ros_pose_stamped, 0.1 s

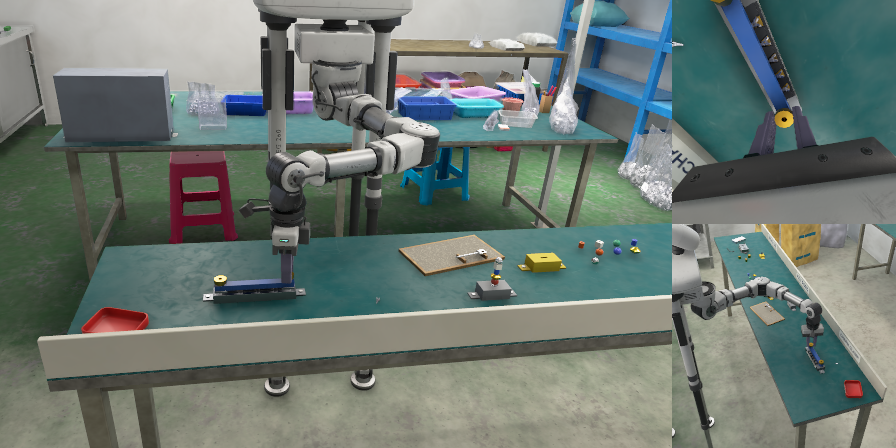R 758 -170 904, 0 0 -100, -99 17 0, 24. Base. Camera 1729 -234 1502, -88 15 -44, 15 99 4
pose: {position: {x: 0.7580, y: -0.1696, z: 0.9042}, orientation: {x: 0.644, y: -0.765, z: 0.001, w: 0.002}}
gripper: {position: 0.0241}
base: {forward: 0.0000, left: 0.0000, turn_left: 0.000}

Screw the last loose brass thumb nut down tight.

pose: {position: {x: 0.7575, y: -0.1675, z: 0.9042}, orientation: {x: 0.418, y: -0.908, z: 0.001, w: -0.001}}
gripper: {position: 0.0150}
